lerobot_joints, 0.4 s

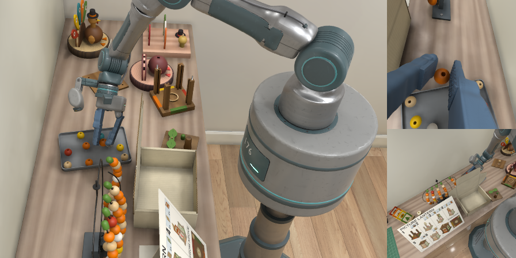R joints 44 73 82 56 56 31, 544 -262 131, 34 62 -71, 87 -50 -2, 23. Torso joints 426. Base. Camera 734 757 1218, -32 -64 -70, -93 35 10
{"j1.pos": 44.2, "j2.pos": 73.2, "j3.pos": 81.8, "j4.pos": 55.6, "j5.pos": 55.9, "j6.pos": 31.2, "grip.pos": 26, "t1.pos": 425.6, "forward.pos": 0.0, "left.pos": 0.0, "turn_left.pos": 0.0}

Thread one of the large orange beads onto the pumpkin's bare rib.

{"j1.pos": 37.0, "j2.pos": 63.8, "j3.pos": 84.9, "j4.pos": 46.7, "j5.pos": 61.9, "j6.pos": 43.0, "grip.pos": 0, "t1.pos": 425.6, "forward.pos": 0.1, "left.pos": 0.1, "turn_left.pos": 0.0}
